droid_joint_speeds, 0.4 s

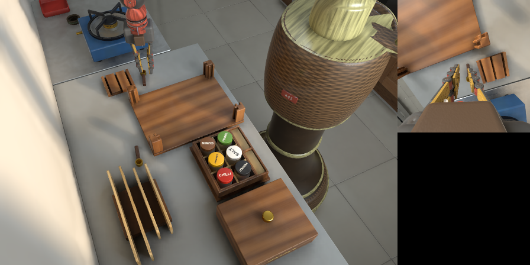R joints 49 33 36 77 1 33 -100, 438 -457 101, 0 1 -100, 77 -64 0, 22. Torso joints 345. Base. Camera 935 281 917, -42 -40 -82, -69 72 0

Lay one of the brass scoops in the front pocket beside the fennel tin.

[0.08, 0.26, -0.02, -0.20, -0.01, -0.04, -0.17, 0.83, 0.000, 0.000, 0.000, 0.000]
